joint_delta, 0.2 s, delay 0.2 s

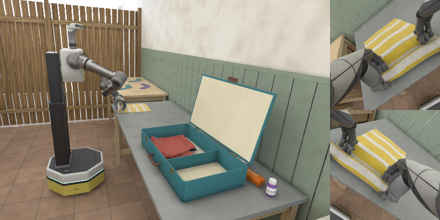R joints 62 44 -112 127 12 -72 119, 446 -83 33, -14 5 -99, 99 9 -14, 39, tips 14 24 134, 25 78 135, 7 79 135, -12 79 131. L joints 44 45 -92 127 12 -79 101, 447 90 31, -14 -5 -99, -99 6 14, 38, tips 14 -24 134, 25 -78 135, 6 -78 135, -12 -79 131. Torso joints 790. Base. Camera 185 -2140 685, 32 90 -30, 95 -32 5

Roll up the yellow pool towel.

R432481457472264417536503t500498500i500501500m500501500r500502500 L441491446469245497537504t499502500i500498500m500498500r500498500 B500500500
